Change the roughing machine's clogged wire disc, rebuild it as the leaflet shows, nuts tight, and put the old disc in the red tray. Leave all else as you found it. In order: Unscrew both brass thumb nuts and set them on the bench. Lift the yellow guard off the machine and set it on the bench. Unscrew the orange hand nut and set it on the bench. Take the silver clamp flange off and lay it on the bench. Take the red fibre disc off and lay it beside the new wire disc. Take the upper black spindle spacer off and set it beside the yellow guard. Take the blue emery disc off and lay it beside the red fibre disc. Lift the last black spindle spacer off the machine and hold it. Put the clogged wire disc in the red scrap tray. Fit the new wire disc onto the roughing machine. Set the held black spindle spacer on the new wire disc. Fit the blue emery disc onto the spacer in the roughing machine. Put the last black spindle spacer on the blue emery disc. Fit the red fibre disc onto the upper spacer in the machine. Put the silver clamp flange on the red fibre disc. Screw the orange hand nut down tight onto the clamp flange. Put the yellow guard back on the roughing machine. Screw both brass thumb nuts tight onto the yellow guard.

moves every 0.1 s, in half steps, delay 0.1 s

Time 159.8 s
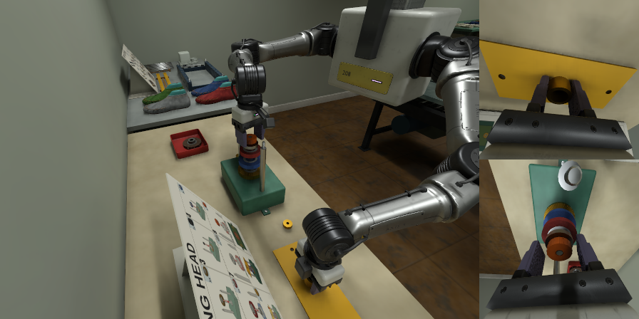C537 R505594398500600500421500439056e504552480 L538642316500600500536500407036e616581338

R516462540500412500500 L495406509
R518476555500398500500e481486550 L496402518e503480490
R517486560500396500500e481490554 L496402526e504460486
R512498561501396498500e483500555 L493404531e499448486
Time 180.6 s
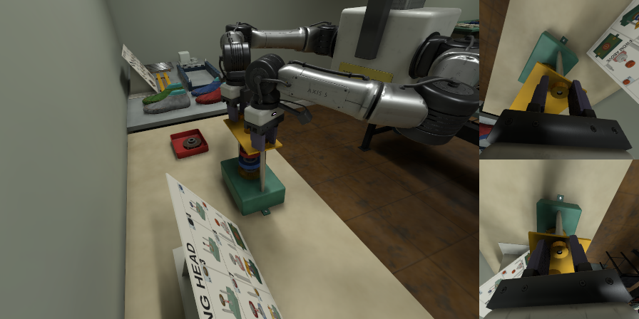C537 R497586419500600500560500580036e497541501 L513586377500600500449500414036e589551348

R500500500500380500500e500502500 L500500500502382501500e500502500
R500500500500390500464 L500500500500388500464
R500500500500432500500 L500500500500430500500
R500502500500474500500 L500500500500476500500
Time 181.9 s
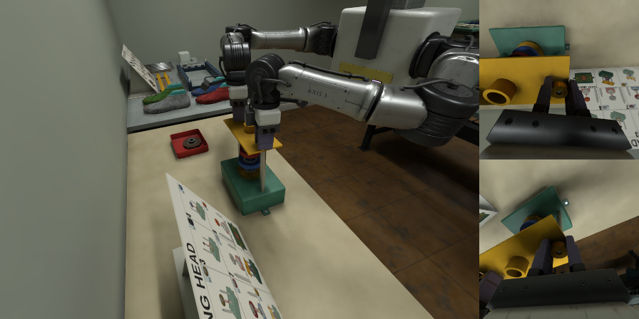C537 R497586419500600500513500599026e497542501 L513586377500600500496500400025e589551348

R501500498500620500500 L500500500500618500500e497492501
R501500498500620500500 L500500500500618500500
R501500498500620500500 L500500500500620500500
R501500498500620500500e501490498 L500502500500620500500
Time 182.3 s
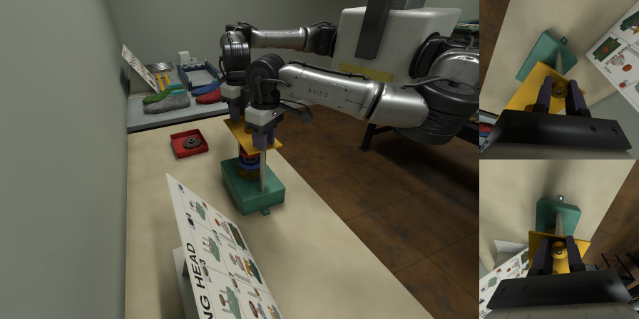C537 R497586419500600500579500561026e497541501 L513586377500600500428500431025e589551348

R499500497500620500500 L500502500500620500500
R499500497500620500500 L500502500500618500500e497492501
R499500497500622500500 L500502500500618500500
R499500497500622500500 L502502501500620500500
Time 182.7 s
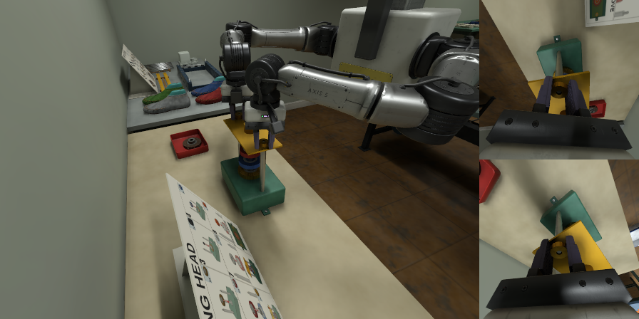C537 R497586419500600500594500466026e497540501 L513586377500600500403500525025e589550348

R499500497500620500500e501490498 L502502501500620500500
R499500497502620501500 L502502501500618500500
R498500499502620501500 L502502501500618500500
R498500499499620502500e501490498 L502502501500620500500e500494500
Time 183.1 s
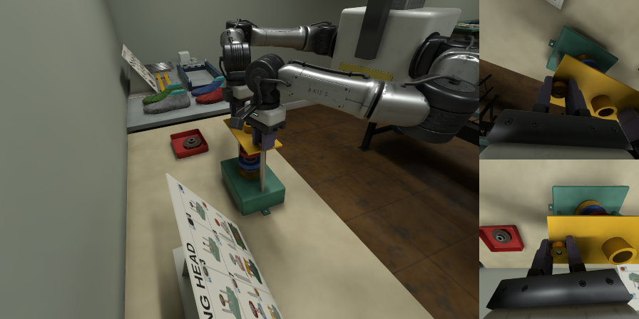C537 R497586419500600500543500410026e497539501 L513586377500600500449500586025e589550348

R498500499499614502511 L502502501500612500511
R498500499500572500500 L502502501500570500500
R498500499500526500500
hold
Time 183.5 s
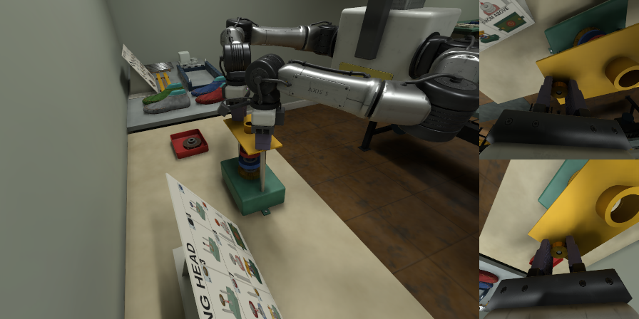C537 R497586419500600500471500404026e498537501 L513586377500600500520500598025e589549348

L502500501500500500500
L500500500
hold
hold
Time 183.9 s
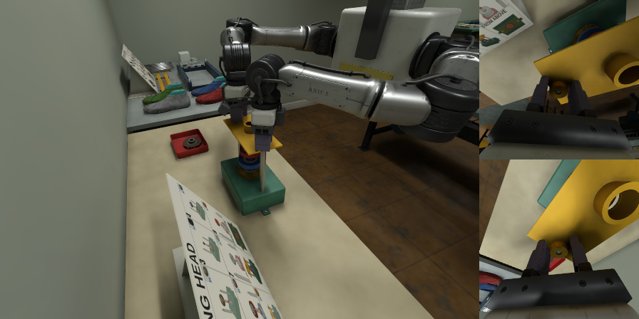C537 R497586419500600500469500405037e498537501 L513586377500600500522500598036e589549348

hold
R500500500500452500500 L500500500500450500500
R500500500500402500500e500504500 L500500500500400500500
R500500500500382500500 L500500500500382500500e500500500
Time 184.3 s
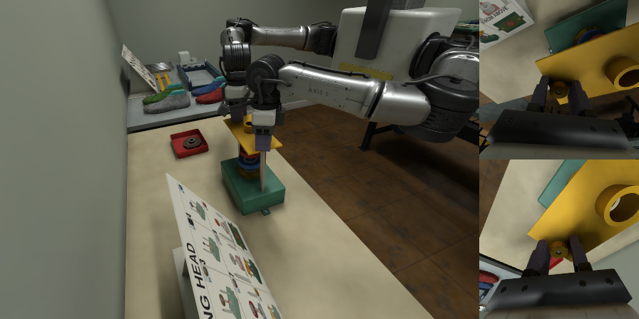C537 R497586419500600500493500400037e498538501 L513586377500600500497500600036e589550348

R500500500500380500500 L500500500500382500500
R500500500500380500500 L500498500500382500500
R500500500500382500500e500506500 L500500500500382500500e501500503
R500500500500382500500 L500500500500380500500
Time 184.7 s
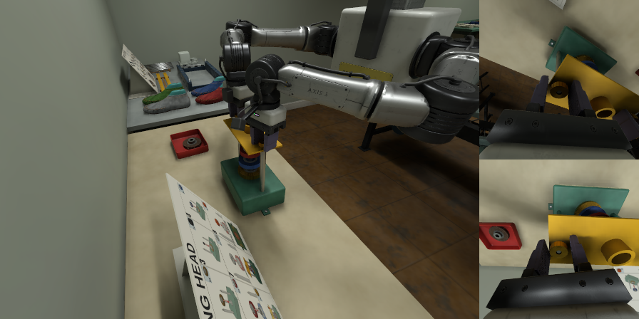C537 R497586419500600500574500432037e497539501 L513586377500600500420500561036e589550348

R500500500500382500500 L500500500500380500500
R500500500500380500500e500504500 L500500500500380500500e502500501
R500500500500380500500 L500500500500382500500
R500500500500380500500 L498500499500382500500
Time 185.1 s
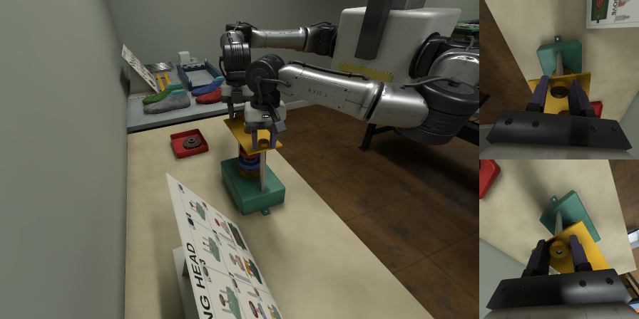C537 R497586419500600500599500515037e497541501 L513586377500600500403500475036e589550348

R500500500500382500500e500500500 L500500500500380500500
R500500500500382500500 L502500501500380500500
R500500500500382500500 L500500500500382500500e500500500
R500502500500382500500 L500500500500382500500
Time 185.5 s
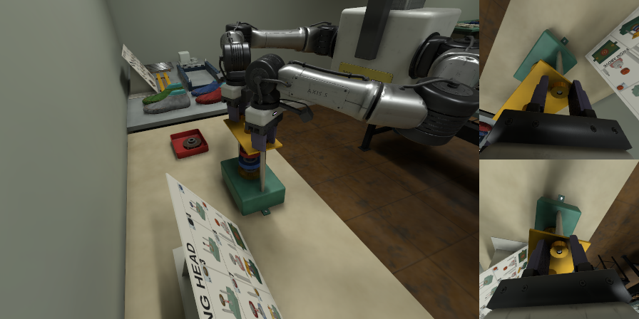C537 R497586419500600500550500586037e497542501 L513586377500600500459500409036e589551348

R500498500500380500500 L500500500500382500500
R500500500500380500500e500502500 L500500500500380500500e503504499
R500500500500390500464 L500500500500388500464
R500500500500430500500 L500500500500430500500
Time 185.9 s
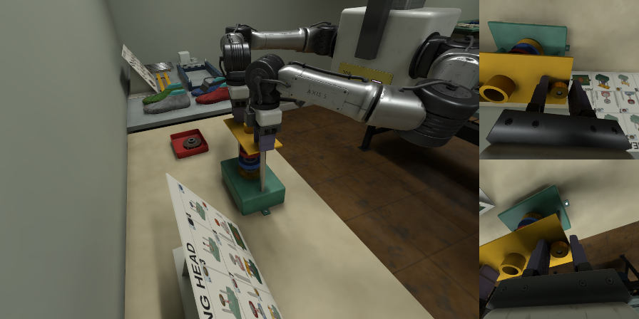C537 R497586419500600500465500593037e497543501 L513586377500600500545500411036e589552348

hold
hold
hold
hold
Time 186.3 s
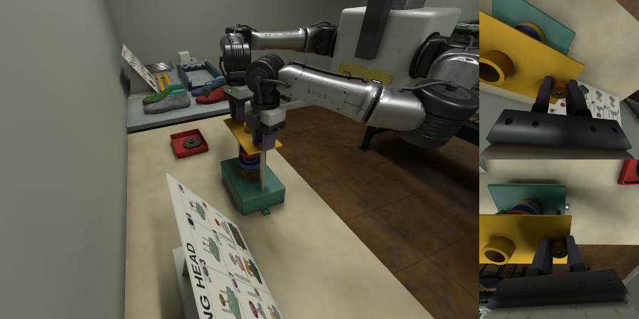C537 R497586419500600501446499584027e497543501 L513586377500600500562500421026e589552348

R501500498498508499500 L500500500500508500500
R501500498498550499500 L500500500500548500500
R500500500500594500500e500492500 L500500500500594500500e498492499
R500500500500614500500 L500500500502616501500
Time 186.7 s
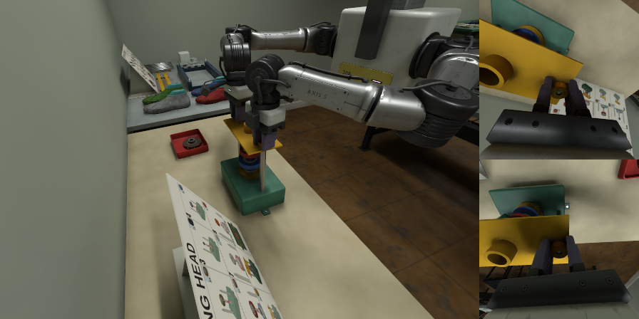C537 R497586419500600500460500592026e497543501 L513586377500600500549500413025e589552348

R501500498500618500500 L500500500502618501500
R501500498500620500500e501494503 L499500502500618500500
R501500498500620500500 L499500502500620500500e500492500
R501500498500618500500 L499500502500620500500
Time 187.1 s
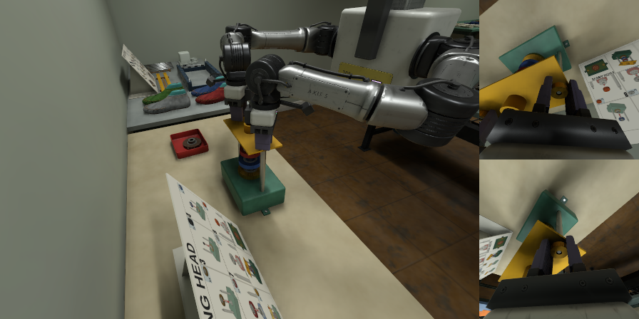C537 R497586419500600500555500584026e497541501 L513586377500600500454500411025e589551348

R501500498500618500500 L499500502500618500500
R501500498500618500500 L499500502500618500500
R499500497500618500500e501492498 L499500502500620500500e500494500
R499500497500620500500 L501500503500620500500
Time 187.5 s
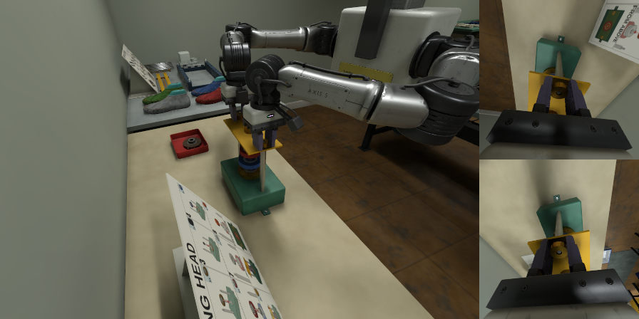C537 R497586419500600500598500521026e497541501 L513586377500600500405500469025e589551348

R499500497500620500500 L501500503500620500500
R499500497500620500500e501494498 L501500503500620500500
R498500499500618500500 L501500503500618500500
R498500499500618500500e501490498 L501500503500620500500e498494499
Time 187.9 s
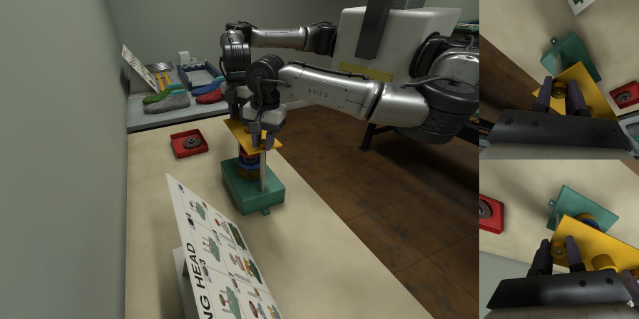C537 R497586419500600500570500428026e497539501 L513586377500600500423500564025e589550348

R498500499500620500500 L502500501500620500500
R498500499500620500500 L502500501500620500500
R498500499500612500510e501490494 L502500501500610500511
R498500499500570500500 L502500501500568500500
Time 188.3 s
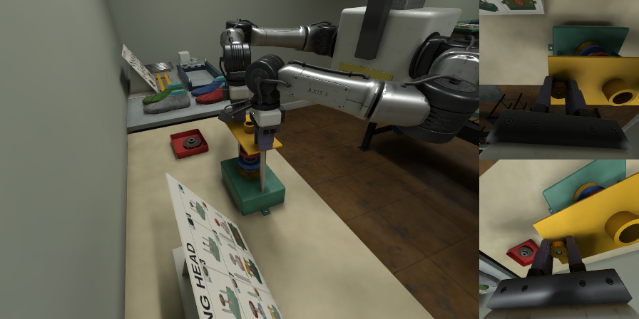C537 R497587419500600500489500401026e498538501 L513586377499600500502500600025e589550348

L502500501500526500500
hold
R500500500500500500500
hold
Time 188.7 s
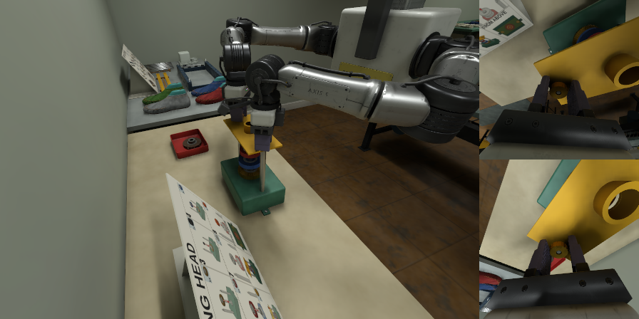C537 R497587419500600500469500405036e498537501 L513586377500600500523500597036e589550348

R500500500
hold
hold
R500500500500450500500 L500500500500450500500e497494501
R500500500500400500500 L500500500500400500500
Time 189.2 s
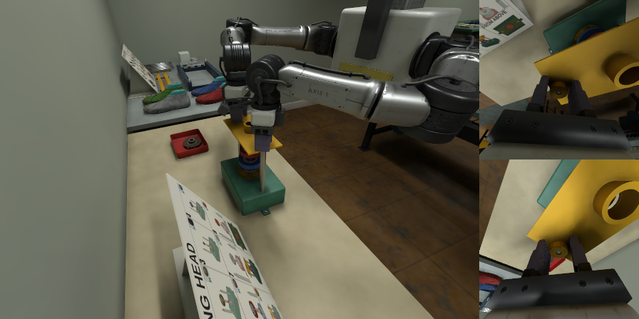C537 R497586419500600500473500404036e498537501 L513586377500600500518500598036e589550348

R500500500502382501500 L501500498500382500500
R500500500502382501500e500504500 L501500498501382498500
R500500500500382500500 L500500500501380498500
R500500500500382500500 L499500502500380500500e500498500
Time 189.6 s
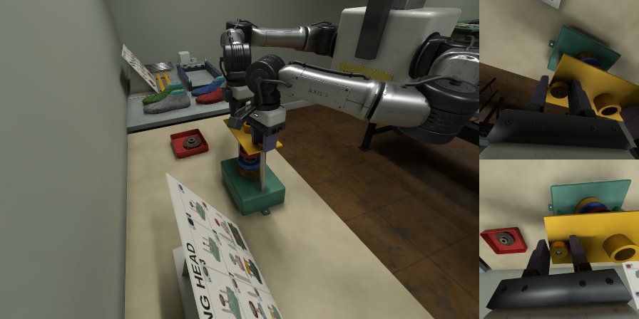C537 R497586419500600500565500424036e497539501 L513586377500600500427500569036e589550348

R500500500500380500500 L499500502500382500500
R500500500500380500500e500500500 L500500500500382500500
R500500500500382500500 L500500500500380500500
R500500500500382500500 L500500500500380500500
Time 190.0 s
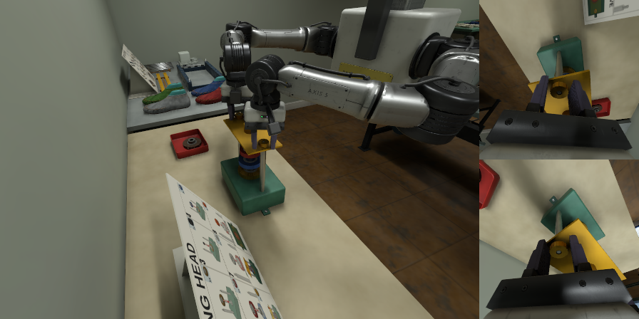C537 R497586419500600500600500504036e497540501 L513586377500600500401500486036e589551348

R500500500500380500500 L500500500500382500500e500500500
R500500500500380500500 L500500500500382500500
R500500500500382500500e500498500 L500500500500380500500
R500500500500382500500 L500500500501380498500
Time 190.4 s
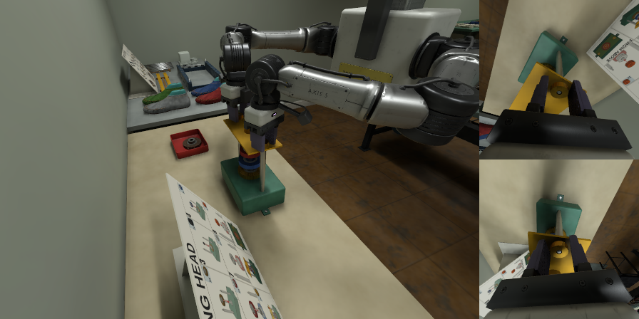C537 R497587419500600500560500580036e497542501 L513587377500600500449500414036e589551348

R500500500500382500500 L500500500500382500500e500498500
R500500500500380500500 L500500500500382500500
R500500500500380500500e500502500 L500500500500382500500
R500500500500390500464 L500500500500390500464
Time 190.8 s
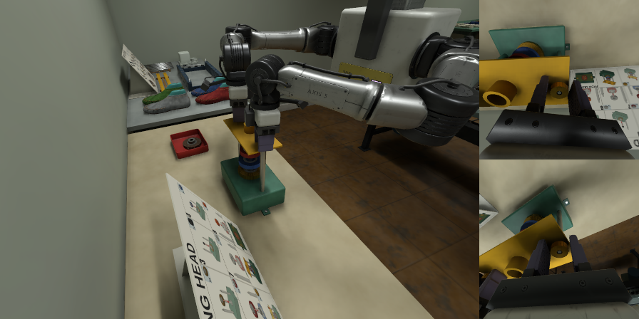C537 R497586419500600500485500599036e497543501 L513586377500600500524500403036e589551348

R500500500500432500500 L500500500500430500500
R500502500500474500500
hold
L500500500500500500500
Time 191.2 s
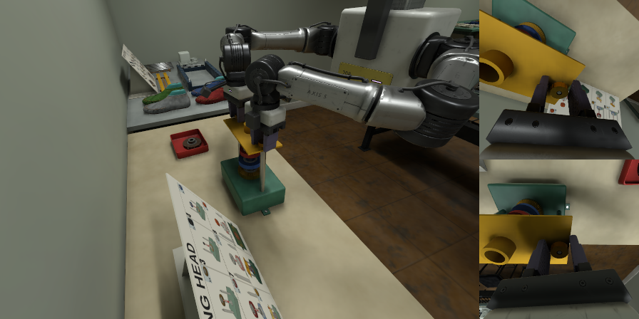C537 R497587419500600500446500584030e497543501 L513586377500600500562500421027e589552348

hold
hold
hold
R500498500500510500500 L500500500500508500500
